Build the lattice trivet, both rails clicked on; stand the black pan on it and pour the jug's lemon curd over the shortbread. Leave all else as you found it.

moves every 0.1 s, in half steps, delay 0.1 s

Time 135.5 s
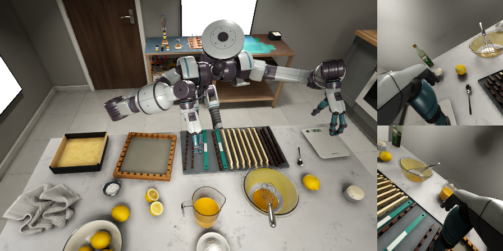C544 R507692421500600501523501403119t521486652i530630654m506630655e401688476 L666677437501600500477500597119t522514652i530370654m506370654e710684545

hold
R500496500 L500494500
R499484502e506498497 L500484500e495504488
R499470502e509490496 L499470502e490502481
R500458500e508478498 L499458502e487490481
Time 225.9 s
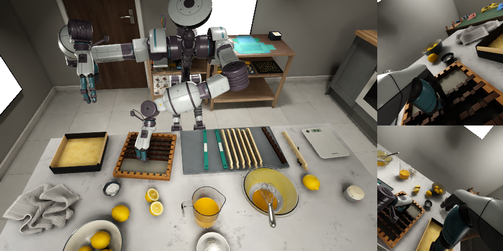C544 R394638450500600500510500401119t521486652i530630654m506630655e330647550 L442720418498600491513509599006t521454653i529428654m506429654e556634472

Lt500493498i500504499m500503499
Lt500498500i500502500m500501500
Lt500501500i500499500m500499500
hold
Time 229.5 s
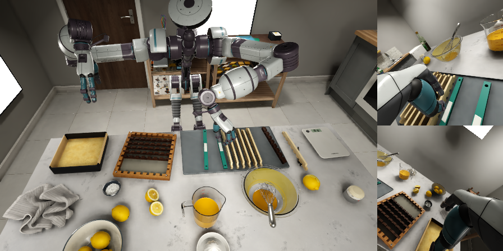C544 R394639450500600500510500401119t521486652i530630654m506630655e330647550 L548708435507600494418509557015t522460653i530425654m506424654e620621496

L610498516501466498500e559508547
Re501500498 L611502519503466499500e555506549
L609500518501466498500e554504551
L609502518501468498500e553510553
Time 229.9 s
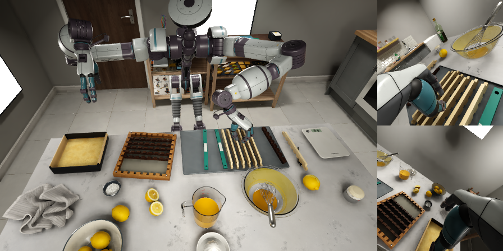C544 R394639450500600500510500401119t521486652i530630654m506630655e330646551 L572708439508600496407508535015t522460653i530425654m506424654e633623507

L609498515501468498500e550508553
L610500516501466498500e545512550
L609500515501466498500e540512548
L608504517501468498500e539510549
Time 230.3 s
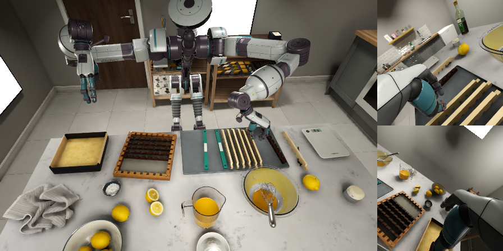C544 R394638450500600500510500401119t521486652i530630654m506630655e330646550 L595708442508600499401509511015t522460653i530425654m506424654e644626518

L605512518500468500500e537518548
L592524515500472500500e530520540
L576538513501478498500e520524525
L552534506499484497500e511516513
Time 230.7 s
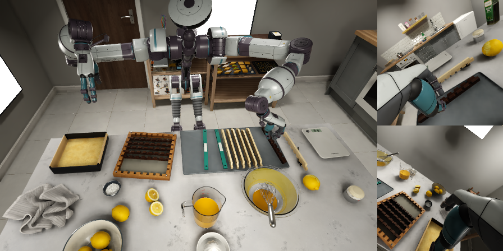C544 R394639450500600500510500401119t521486652i530630654m506630655e330646550 L614711446508600501401508492015t522460653i530425654m506424654e652629528

L530526503499490497500
L513512501
hold
L500500500500500500500
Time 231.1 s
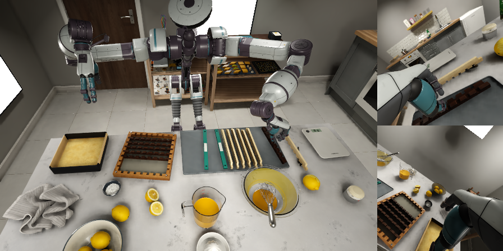C544 R394639450500600500510500401119t521486652i530630654m506630655e330646551 L623717447509600501402509483015t522460653i530425654m506424654e654632530

hold
hold
L502502501
L503504502
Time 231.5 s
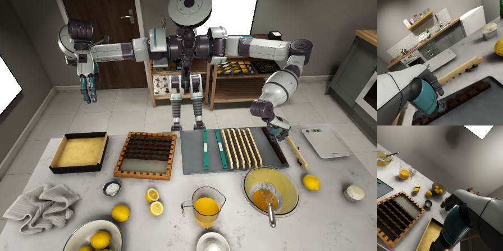C544 R394638450500600500510500401119t521486652i530630654m506630655e330646551 L623717447509600501402509483015t522460653i530425654m506424654e654632530

L503508504499502497500
L499508502
L494506499500500500500
L489502496
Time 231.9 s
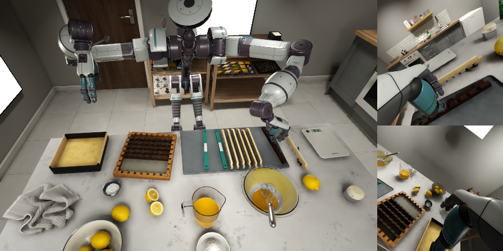C544 R394638450500600500510500401119t521486652i530630654m506630655e330646551 L623718447510599501402510484015t522460653i530425654m506424654e654632530

L484502496
L480502495
L477502496t499501500
L477502496
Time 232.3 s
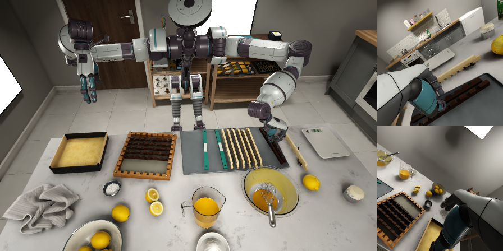C544 R394638450500600500510500401119t521486652i530630654m506630655e330646550 L619718446510600501402510484014t522459653i530425654m506424654e653633528

L481500496
L486500497e489492487
L490496497
L492494493
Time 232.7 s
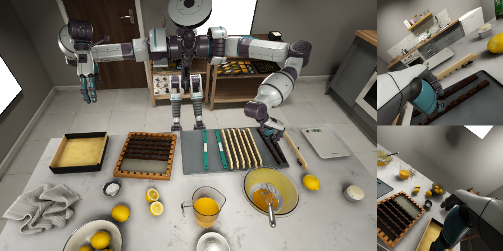C544 R394639450500600500510500401119t521486652i530630654m506630655e330646550 L615718445510600501402510484014t521459653i530425654m506424654e651632525

L488494484500500504500
L480496475500500509500
L478500474500500509500
L482502479499500506500
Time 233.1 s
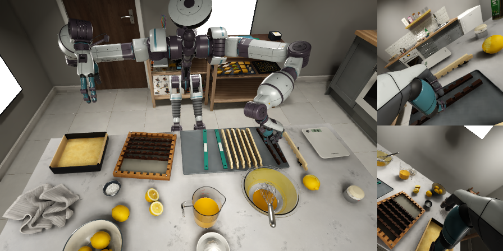C544 R394638450500600500510500401119t521486652i530630654m506630655e330646550 L612717442506600501401506484015t521460653i530425654m506424654e649632523

L490502490
hold
L500498500
hold
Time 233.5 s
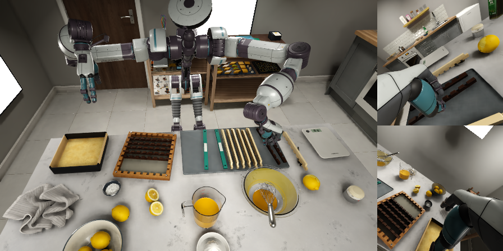C544 R394638450500600500510500401119t521486652i530630654m506630655e330646550 L610717440504600500401504484015t521460653i530425654m506424654e648632521

hold
hold
L504506500500496500500
L508512502501492498500
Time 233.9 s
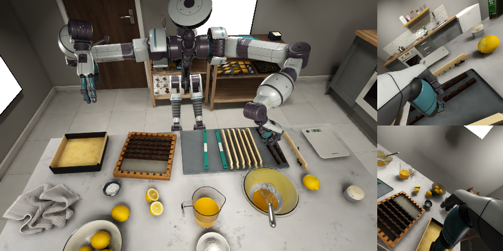C544 R394638450500600500510500401119t521486652i530630654m506630655e330646550 L610717440504600500401504484015t521460653i530425654m506424654e648632521

L507518504501492498500
L502518501
L500516500
L500512500
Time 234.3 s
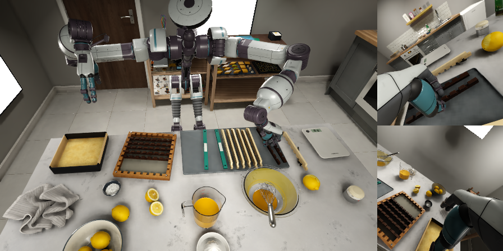C544 R394638450500600500510500401119t521486652i530630654m506630655e330646550 L611721440504600501402505479015t521460653i530425654m506424654e648634520

L500508500
hold
hold
hold
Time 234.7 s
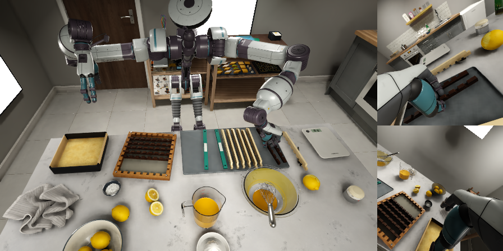C544 R394638450500600500510500401119t521486652i530630654m506630655e330646550 L611722440505600501402505479015t521460653i530425654m506424654e647635520

Lt501497500i500503500m500503500
Lt501495500i500504500m500505500
Li500504500m500505500
Lt500501500i501500500m500501500
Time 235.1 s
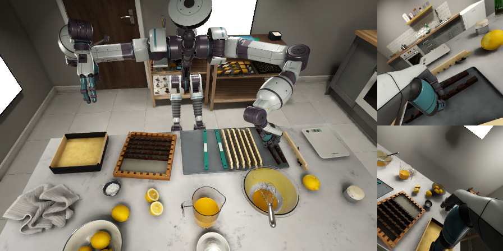C544 R394638450500600500510500401119t521486652i530630654m506630655e330646550 L611722440505600501402505479010t521457653i530427654m506427655e647635520

Lt500496499i500502499m500501499
Lt501491497i500505498m500502498
Lt501489497i500506498
Lm500503499
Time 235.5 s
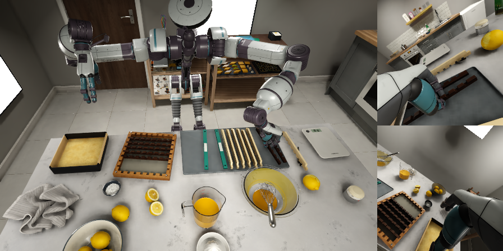C544 R394638450500600500510500401119t521486652i530630654m506630655e330646550 L611722440505600501402505479006t522455653i530429654m506428654e647635520

L500498500i500507498
L500496500
L500492500t501491497m501504499
L500486500e501488503
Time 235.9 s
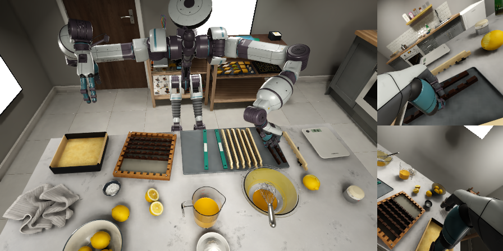C544 R394638450500600500510500401119t521486652i530630654m506630655e330646550 L611722440505600501402505479006t522455653i530429654m506428654e647634520

L496470500500502500500e501482503
L489450499500504500500e498476503
L477448496500508500500e496476500
L457460492500514500500e488480489
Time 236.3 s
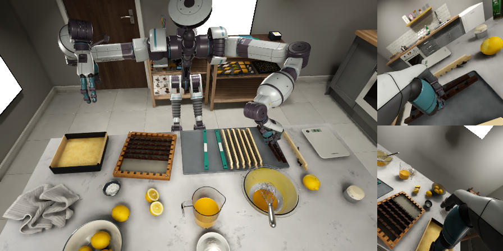C544 R394638450500600500510500401119t521486652i530630654m506630655e330646551 L610714440505600500402505481006t522455653i530429654m506429654e648631521

L433478488501520498500e476482473
L411490482501526498500e465484460
L398498482503532499500e457492450
L392502481502534501500e456490452
